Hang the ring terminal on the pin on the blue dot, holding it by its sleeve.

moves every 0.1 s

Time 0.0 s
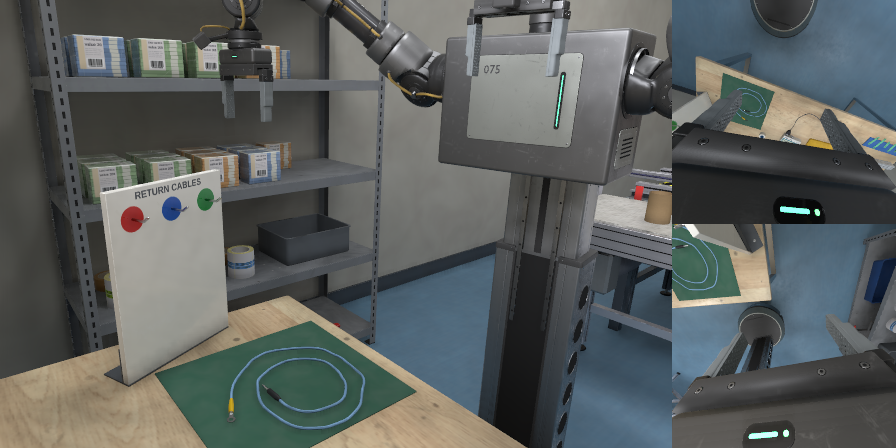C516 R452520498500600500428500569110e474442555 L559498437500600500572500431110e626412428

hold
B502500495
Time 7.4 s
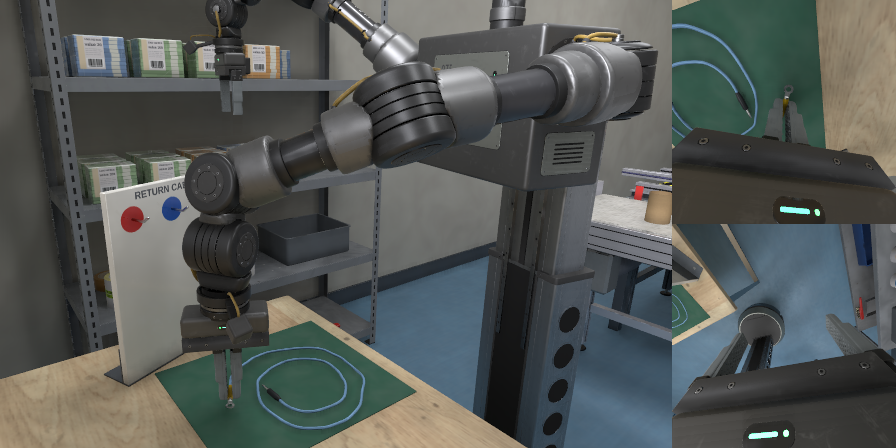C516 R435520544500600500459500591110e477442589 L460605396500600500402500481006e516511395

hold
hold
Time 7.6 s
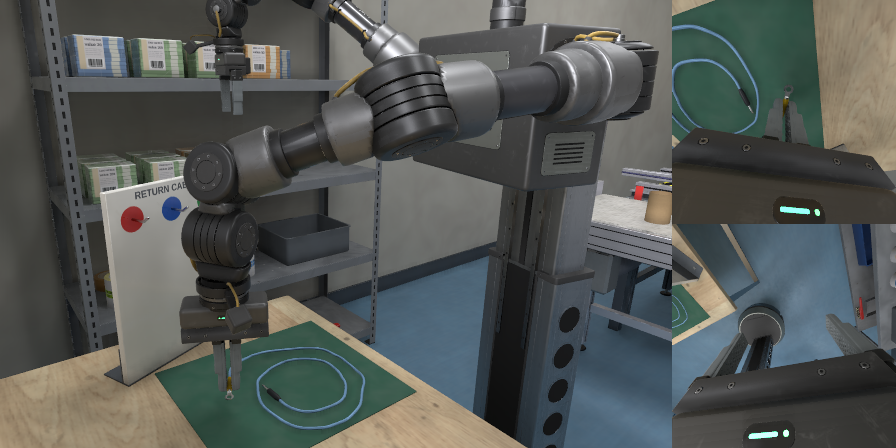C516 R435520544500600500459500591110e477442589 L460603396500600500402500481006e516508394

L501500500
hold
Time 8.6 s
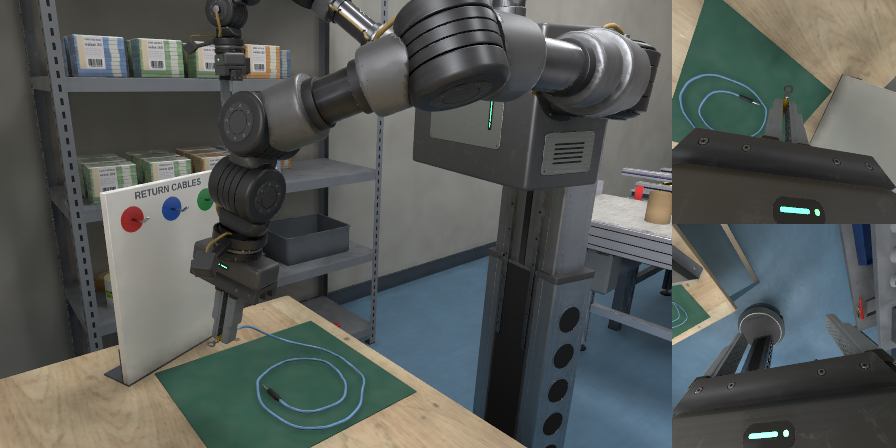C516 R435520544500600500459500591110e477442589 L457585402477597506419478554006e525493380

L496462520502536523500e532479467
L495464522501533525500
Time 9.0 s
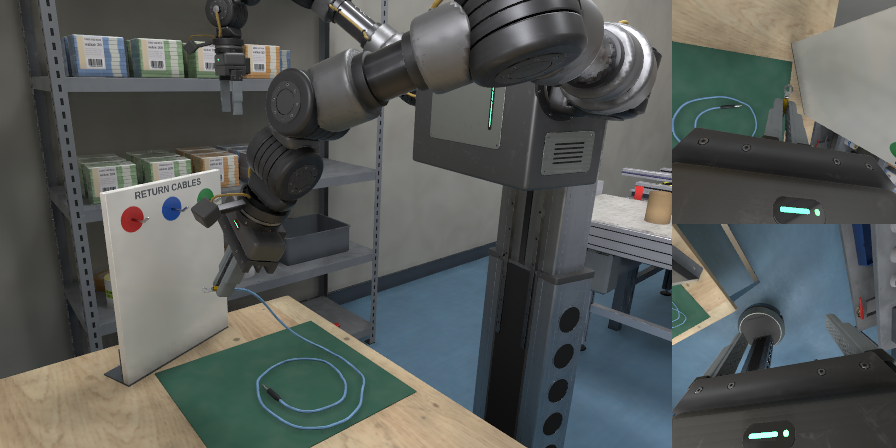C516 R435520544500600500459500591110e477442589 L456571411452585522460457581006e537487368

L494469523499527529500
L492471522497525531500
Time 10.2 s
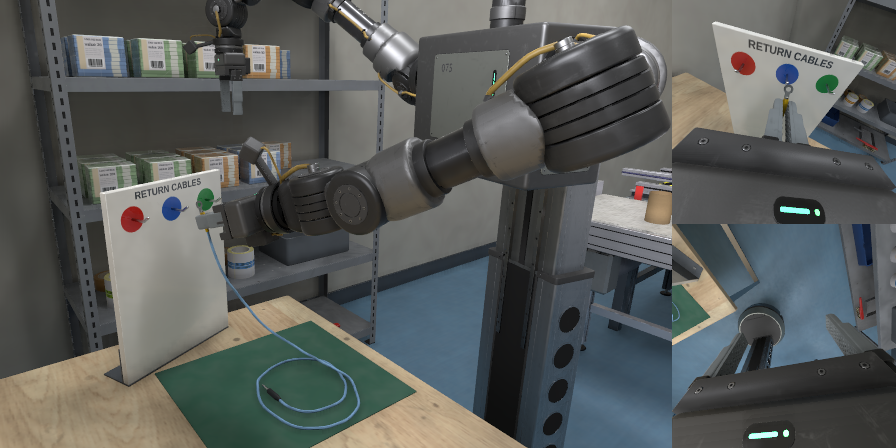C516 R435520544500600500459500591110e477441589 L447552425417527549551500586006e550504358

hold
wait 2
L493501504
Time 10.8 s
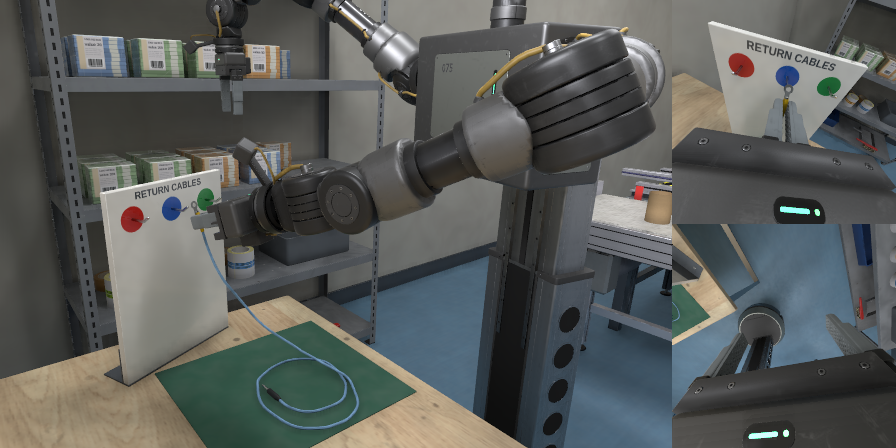C516 R435520543500600500459500591110e477441589 L444552427418528549551499586006e548505359

L489505506
L492506505
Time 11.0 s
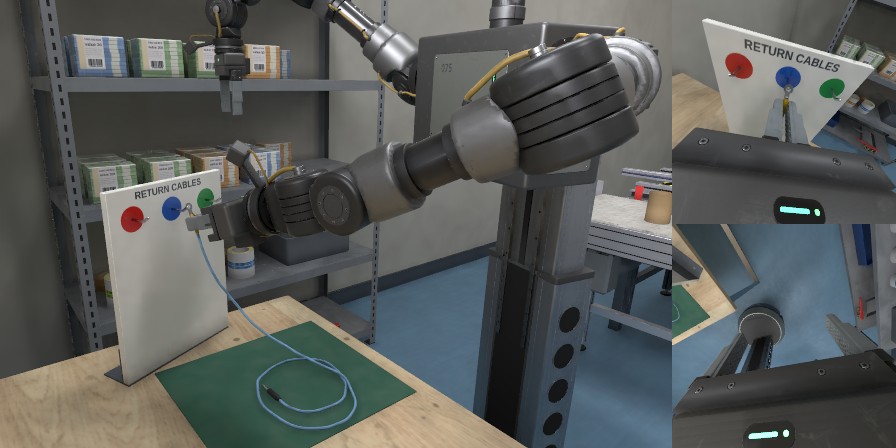C516 R435520544500600500459500591110e477441589 L442553427418528549551499586006e546506361

L493505505
L493505504
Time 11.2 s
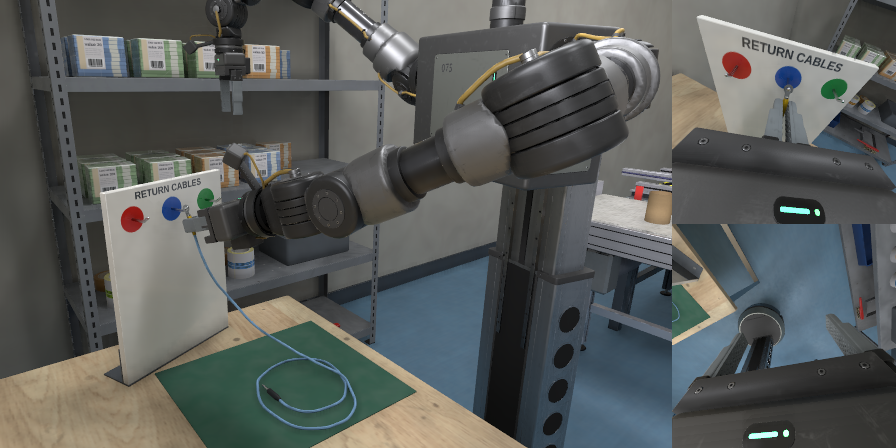C516 R435520543500600500459500591110e477441589 L440554428417528549551499586006e544507362

L493505504
L492504505
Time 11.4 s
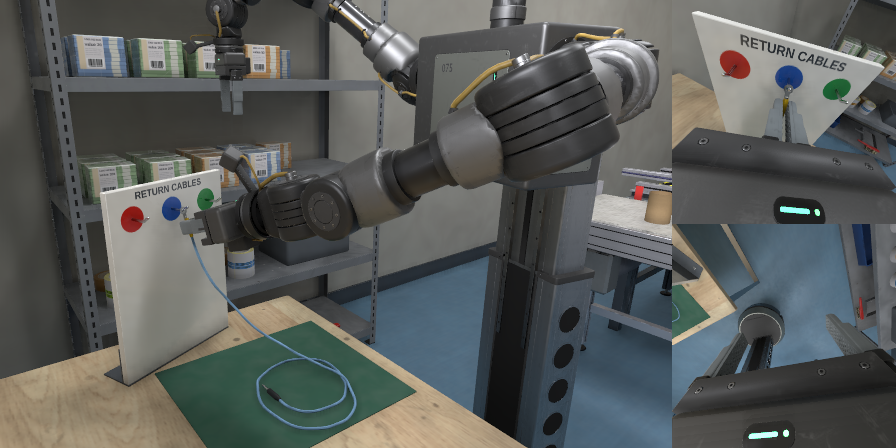C516 R435520543500600500459500591110e477441589 L439555429417528549551499586006e543508363

L492502505
L492501505
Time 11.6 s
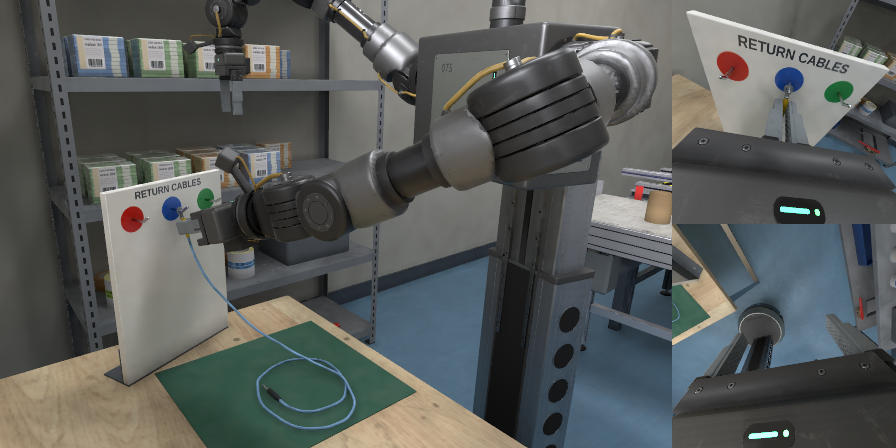C516 R435520544500600500459500591110e477441589 L438555430417527549551499586006e542508364

L492501505
L494501504
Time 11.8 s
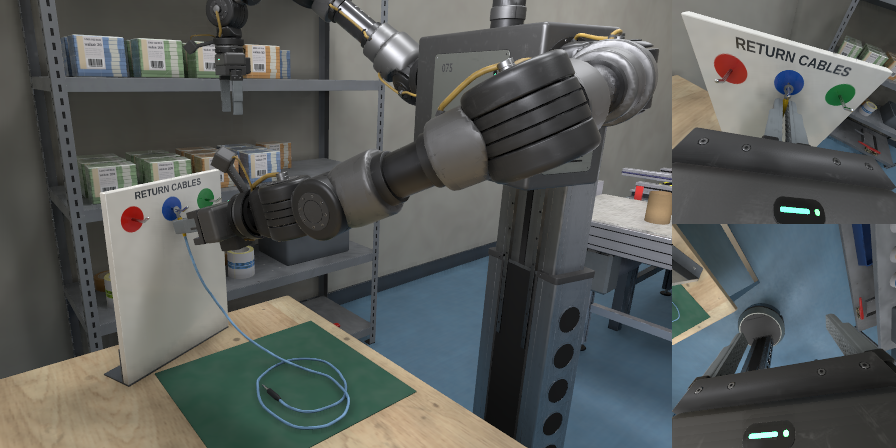C516 R435520543500600500459500591110e477441589 L436555431417527549551499586006e540509365

hold
hold
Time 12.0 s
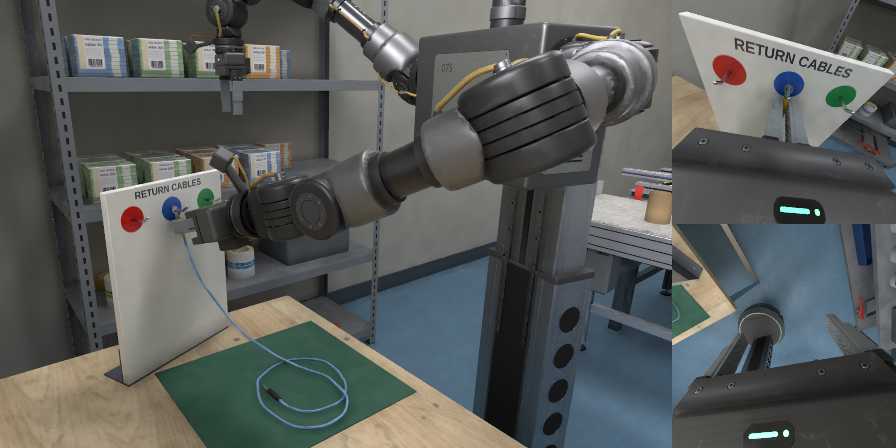C516 R435520544500600500459500591110e477441589 L435555431417527549551499586006e540509365

hold
hold
L500501500499500500529
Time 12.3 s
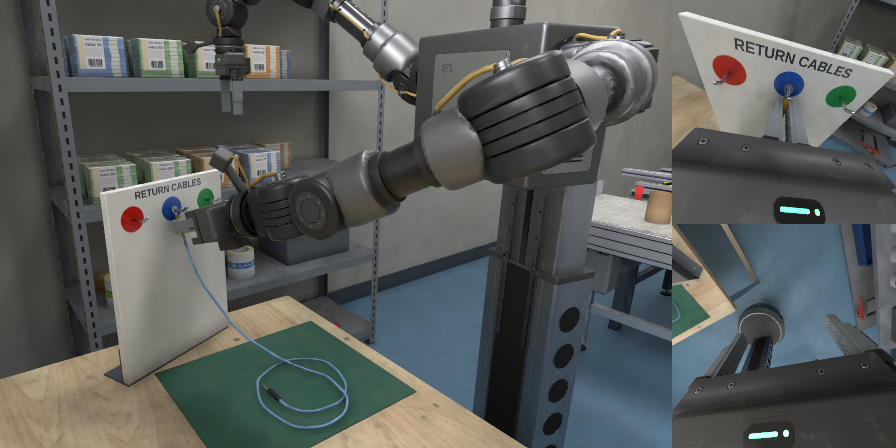C516 R435520544500600500459500591110e477441589 L435555431417527549551499586006e540509365

hold
hold
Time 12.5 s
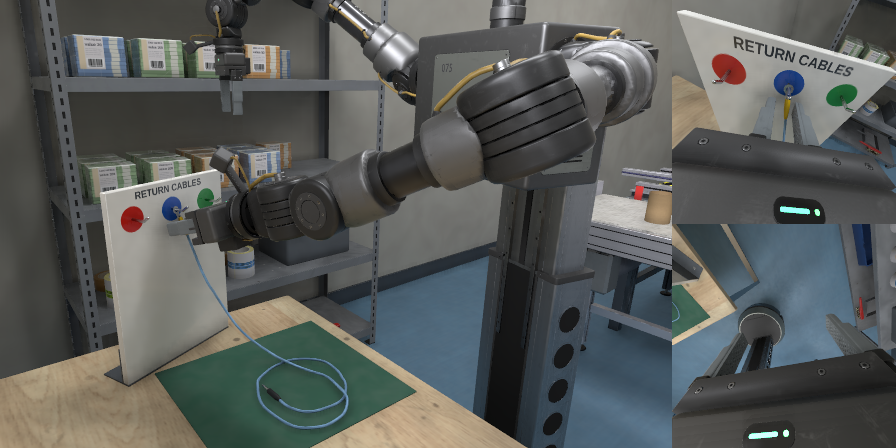C516 R435520544500600500459500591110e477441589 L435556431417527549551500586024e540509365

L500499500
L502499499
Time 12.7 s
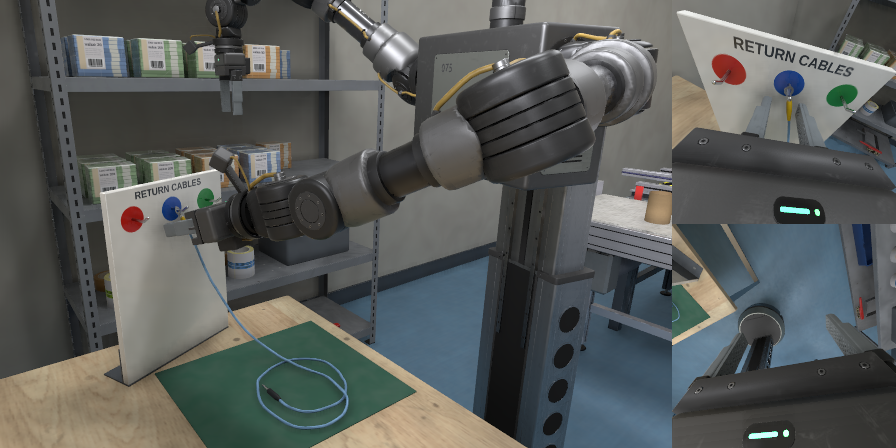C516 R435520544500600500459500591110e477441589 L435556431417528549551500586035e540509365

L509499495e507495494
L518498489500500500535e513494489
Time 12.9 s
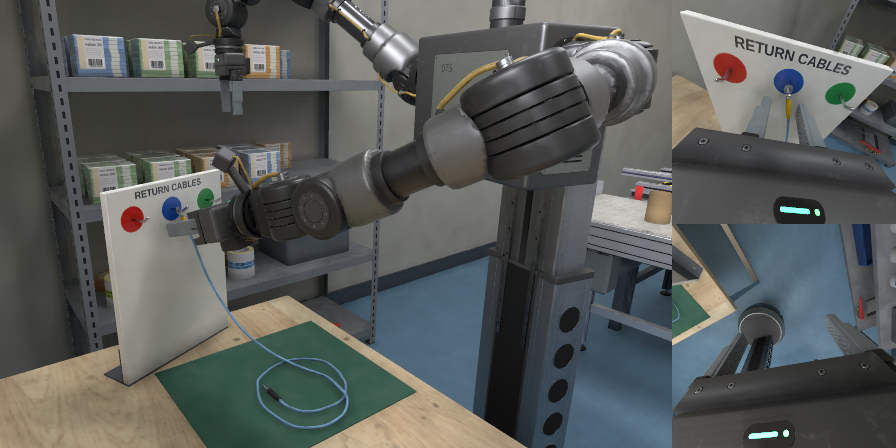C516 R435520544500600500459500591110e477441589 L437556430417528549551500586035e540508365

L530498482
L539497477500500500540
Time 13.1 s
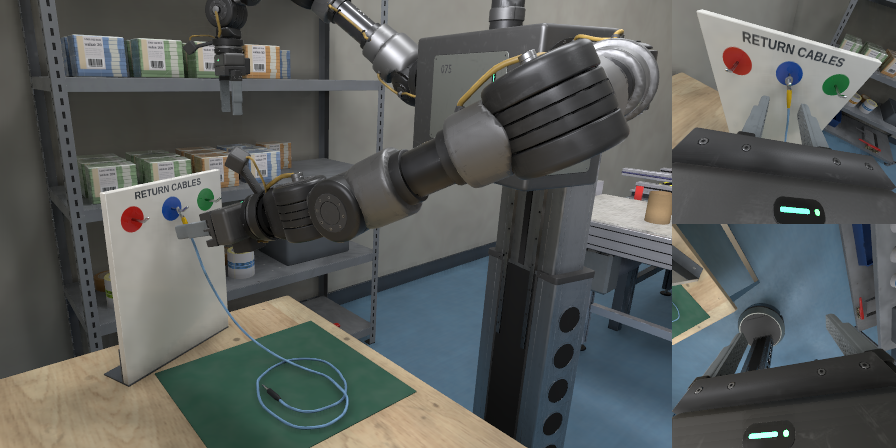C516 R435520544500600500459500591110e477442589 L443555427417528549551500586048e545507361

L544497474501500500540
L544497474501500500540
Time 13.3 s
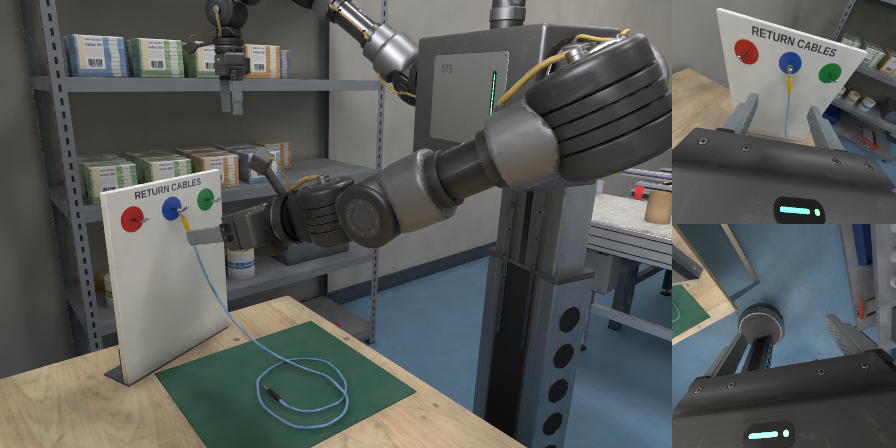C516 R435520543500600500459500591110e477442589 L452555422417527549550500586076e553506356

L536498479500501500540
L526498485
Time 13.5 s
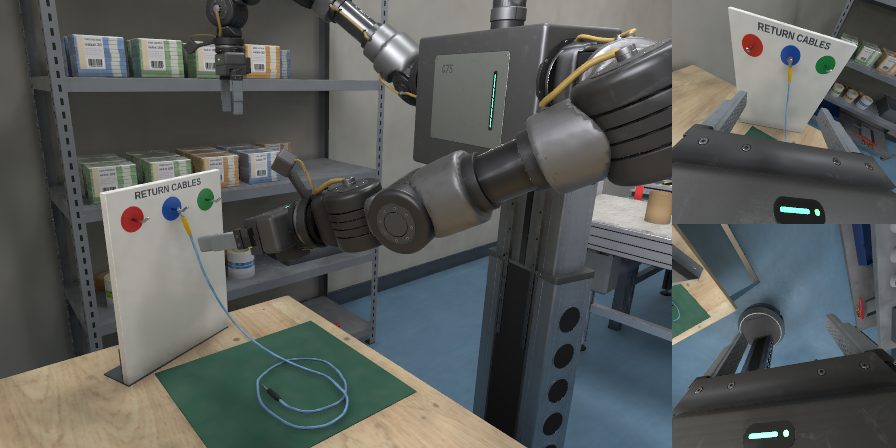C516 R435520543500600500459500591110e477442589 L458554418417527549550500586098e561506352

L514499492
hold
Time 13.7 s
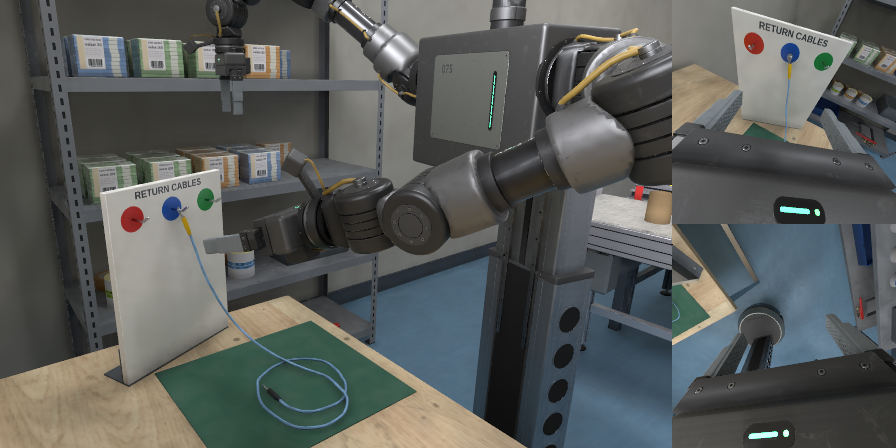C516 R435520544500600500459500591110e477442589 L461554416417528549551500586109e565505351

hold
hold
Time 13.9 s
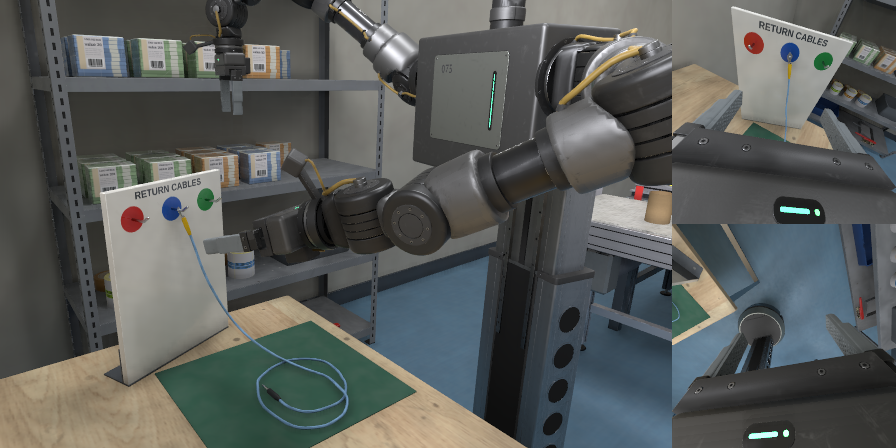C516 R435520544500600500459500591110e477442589 L461554416417528549551500586109e565505351

hold
hold
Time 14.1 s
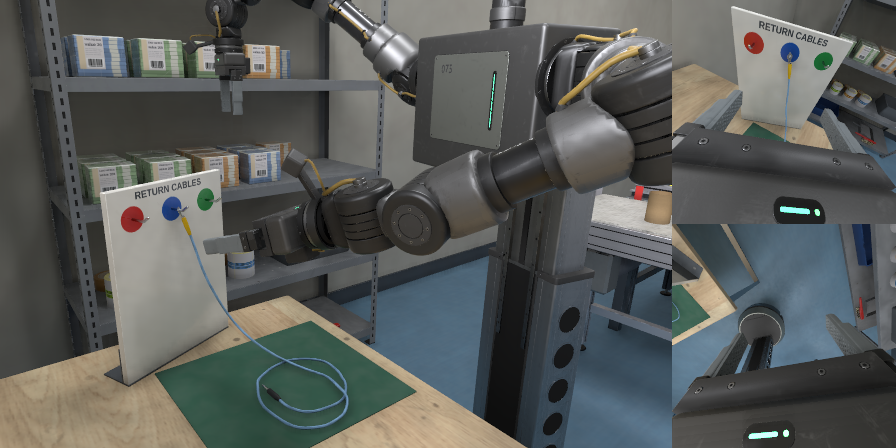C516 R435520544500600500459500591110e477442589 L461554416417528549551500586109e565505351

hold
hold
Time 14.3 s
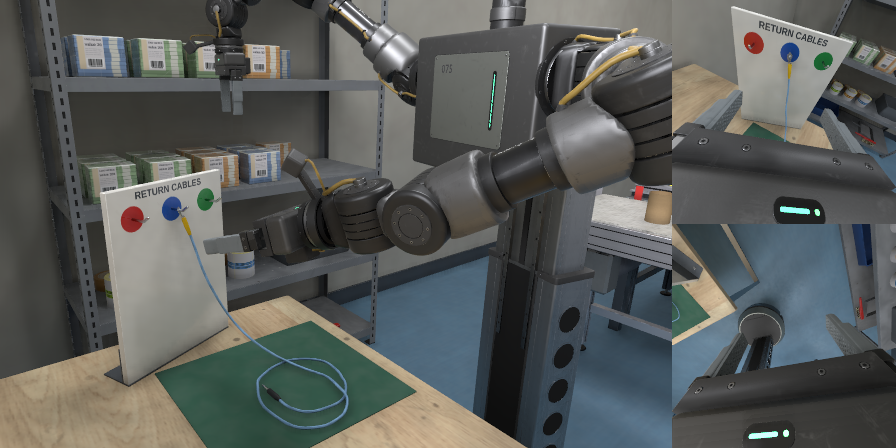C516 R435520544500600500459500591110e477442589 L461554416417528549551500586109e565505351

hold
hold
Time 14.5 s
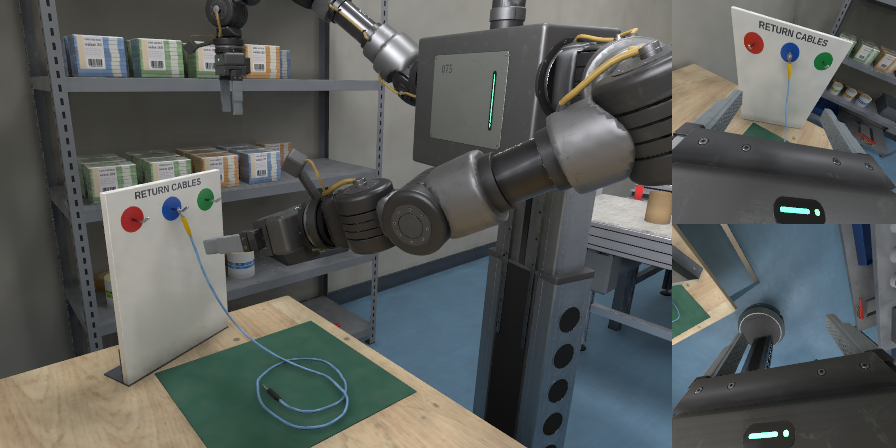C516 R435520544500600500459500591110e477442589 L461554416417528549551500586109e565505351

done
